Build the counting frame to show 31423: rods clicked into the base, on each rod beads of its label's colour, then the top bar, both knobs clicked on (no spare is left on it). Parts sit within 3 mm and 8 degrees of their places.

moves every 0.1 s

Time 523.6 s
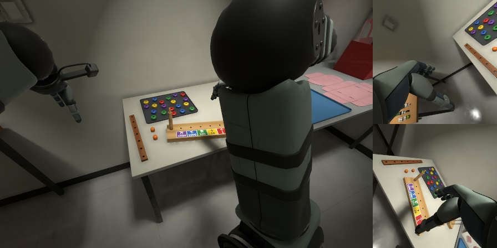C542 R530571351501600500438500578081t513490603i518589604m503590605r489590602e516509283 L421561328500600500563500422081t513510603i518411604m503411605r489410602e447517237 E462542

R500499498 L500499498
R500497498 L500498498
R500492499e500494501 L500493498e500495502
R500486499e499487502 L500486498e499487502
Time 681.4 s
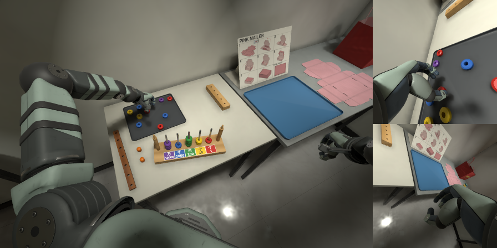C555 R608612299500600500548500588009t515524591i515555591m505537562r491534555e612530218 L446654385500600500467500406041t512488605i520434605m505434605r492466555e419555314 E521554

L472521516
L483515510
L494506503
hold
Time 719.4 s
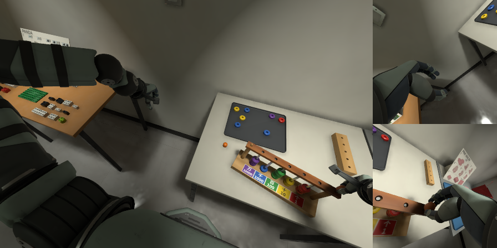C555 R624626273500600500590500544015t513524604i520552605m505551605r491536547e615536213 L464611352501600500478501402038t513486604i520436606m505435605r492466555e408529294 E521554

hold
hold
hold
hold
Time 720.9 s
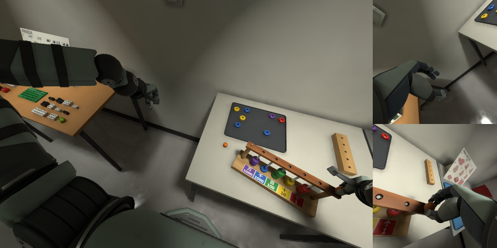C555 R625628273500600500590500544015t513524604i520552605m505551605r491536547e616537214 L464611352501600500478501402038t513486604i520436606m505435605r492466555e409529294 E521554

R499505499
R499505499
R499504499
hold
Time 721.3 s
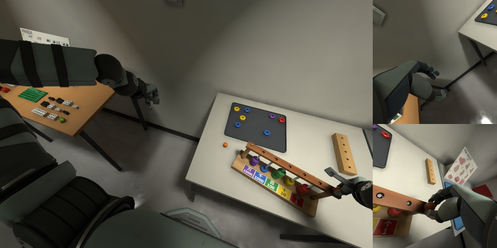C555 R624630273500600500590500544015t513525604i520552606m505551605r491536547e616537215 L464611352501600500478501402038t513486604i520436606m505435605r492466555e409529294 E521554

hold
hold
Rt501506499i499496499m500497499
R500498499t500499500i500499500m500499500
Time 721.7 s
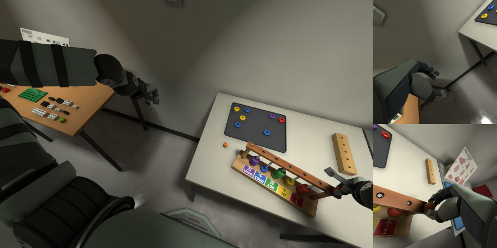C555 R624630273500600500590500544015t513524604i520552606m505551605r491536547e616537215 L464611352501600500478501402038t513486604i520436606m505435605r492466555e408529294 E521554

Ri500501500m500501500
R499498498
R499498499t500500499i500501500m500501500
R499497499t500499500i500501500m500501500
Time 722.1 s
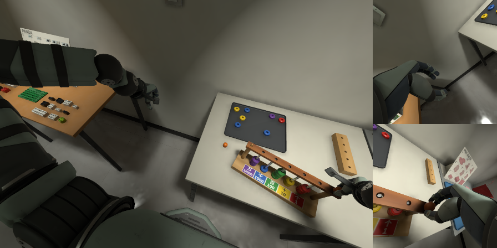C555 R624630273500600500590500544018t512523604i520554606m505553606r491536547e616537214 L464611352501600500478501402038t513486604i520436606m505435605r492466555e409529294 E521554

R499490499t500495500i500505500m500505500
R498484498t500501500i500496499m500498499r500498508
R497487498t500505500i500493499m500494499
Ri500494500m500495500
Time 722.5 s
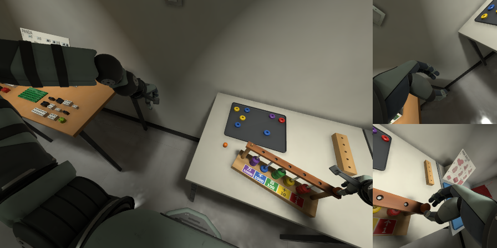C555 R624625273500600500590500544017t512523604i520552605m505552605r492534553e615535213 L464611352501600500478501402038t513486604i520436606m505435605r492466555e409529294 E521554

R500499500t500505500i500495500m500495500
R501501500t500504500r500500501
R500504499t500504500
R499507499t500504500
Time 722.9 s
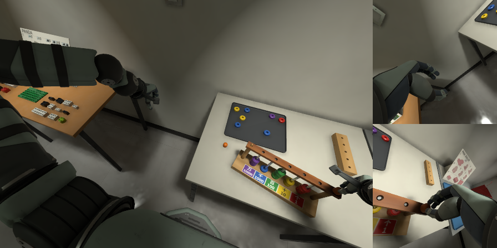C555 R624626273500600500590500544007t513528604i520547605m505547605r491534555e615535213 L464611352501600500478501402038t513486604i520436606m505435605r492466555e409529294 E521554

R499508499t500502500i499499500m500499500
R499509498t501506498i499497499m500498500r500500499
R498509498t501510496i499494498m500496499r500500497
R498509498t501510496i499495498
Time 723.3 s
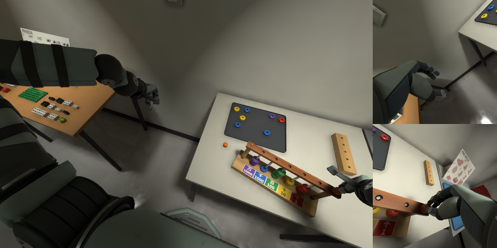C555 R625627274501600501590498544001t513532604i520546605m505544603r491534554e616536215 L464612353501600500478501402038t513486604i520436606m505435605r492466555e409529294 E521554

Rt500504499i499497499m500499501r500500498
R497506497t500503499r500500498
R497500497t500499500i500501500m500503502r500500499
R497494498t500493501i501508501m500510503r500500502e500499495
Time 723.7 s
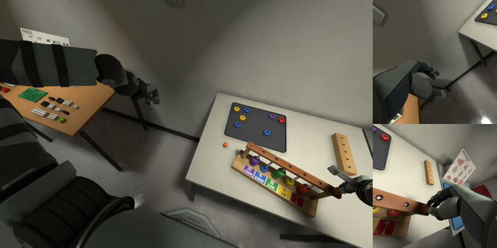C555 R624626273500600500590500544002t513532603i520546605m505546604r492534552e615535214 L464612352501600500478500402038t513486604i520436606m505435605r492466555e409529294 E521554

R498493498t500487501i501513500m500514502r500500504
Ri500512500m500512501
hold
hold
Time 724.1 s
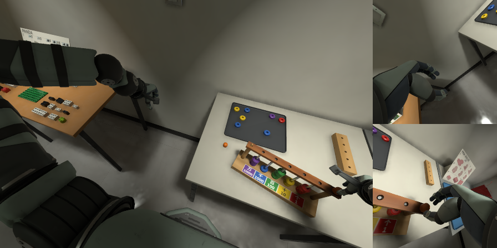C555 R624625273500600500590500544027t513520604i520559605m505559605r491534555e615535213 L464611352501600500478501402038t513486604i520436606m505435605r492466555e409529294 E521554

hold
hold
R500504499
R500509499
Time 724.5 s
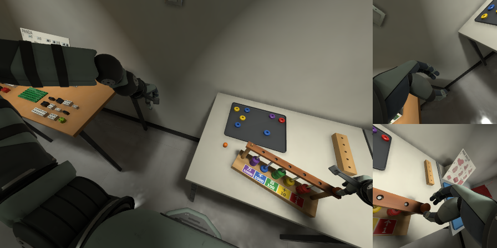C555 R624626273500600500590500544028t513520604i520560605m505560605r491534556e616536213 L464611352501600500478501402038t513486604i520436606m505435605r492466555e409529294 E521554

R500511500
R500509500t500501500i500499500m500498500
R500506499t500505500i500495500m500495500
R499504499m500495500
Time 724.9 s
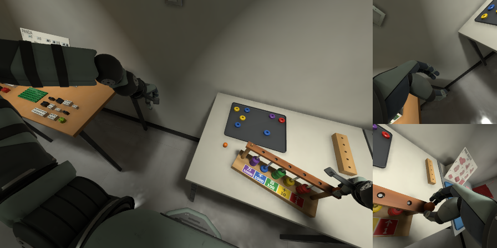C555 R624630273500600500590500544022t513522604i520557605m505556605r491534556e616537215 L464611352501600500478501402038t513486604i520436606m505435605r492466555e409529294 E521554

Ri500495500m500495500
R500500499t500503500i500495500m500495500
R500499499t500503500i500495500m500499500
R499498499t500501500i500499500m500498499
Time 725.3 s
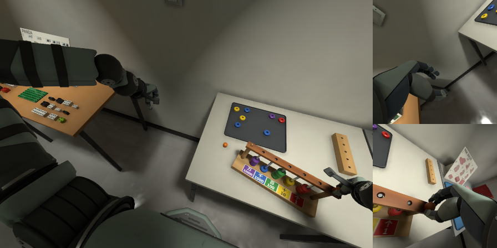C555 R624630273500600500590500544017t513524605i520553606m505554606r491534556e616538215 L464611352501600500478501402038t513486604i520436606m505435605r492466555e409529294 E521554

Rt500506498i499498499m500496498r500500499
Rt501510497i499495498m500494497r500500497
hold
Rt501510497r500500498
Rt500508498i499496499m500495498r500500499
Rt500503500i500499500m500498500r500500501
R499499499t500499500i500501500m500501500
hold
Rt500499500i500501500m500501500
Rt500499500i500501500m500501500
Rt500497500i500503500m500503500
